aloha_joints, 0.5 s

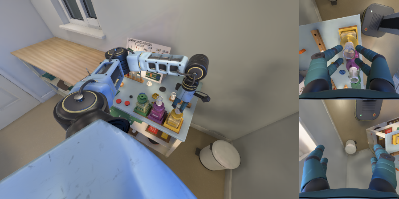R joints 0 110 31 116 -57 106 127, 343 -336 413, 0 0 -100, 0 100 0, 112, tips 19 -66 131, 19 66 131, -19 66 131, -19 -66 131. L joints 79 51 -76 118 -94 98 -103, 411 164 215, 0 0 -100, -99 -17 0, 29, tips 18 22 132, 19 -23 131, -19 -23 131, -19 22 131. Torso joints 758. Base. Head 48 52. Camera 103 55 631, 41 46 -79, 74 -67 0
[1.383, 0.882, -1.331, 2.068, -1.636, 1.710, -1.802, 0.26, 0.018, 0.022, 0.132, 0.019, -0.023, 0.131, -0.019, -0.023, 0.131, -0.019, 0.022, 0.131, 0.001, 1.928, 0.537, 2.028, -0.995, 1.849, 2.209, 1.00, 0.019, -0.066, 0.131, 0.019, 0.066, 0.131, -0.019, 0.066, 0.131, -0.019, -0.066, 0.131, 0.758, 0.000, 0.000, 0.000, 0.837, 0.907]

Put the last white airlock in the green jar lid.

[1.430, 0.872, -1.296, 1.809, -1.623, 1.755, -2.050, 0.26, 0.019, 0.022, 0.131, 0.019, -0.023, 0.131, -0.019, -0.023, 0.131, -0.019, 0.023, 0.131, -0.001, 1.929, 0.537, 2.027, -0.995, 1.847, 2.209, 1.00, 0.019, -0.066, 0.131, 0.019, 0.066, 0.131, -0.019, 0.066, 0.131, -0.019, -0.066, 0.131, 0.758, 0.000, 0.000, 0.000, 0.836, 0.907]
